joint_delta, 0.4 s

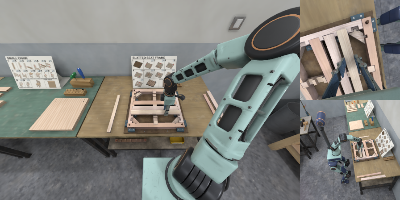R joints 42 36 54 124 -45 42 -48, 421 19 85, 0 0 -100, -100 0 0, 33. Torso joints 354. Base. Head 0 49. Camera -2 135 688, 66 0 -75, 0 -100 0

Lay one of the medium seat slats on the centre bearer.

R501474486540467434530491 B500500500 E500499
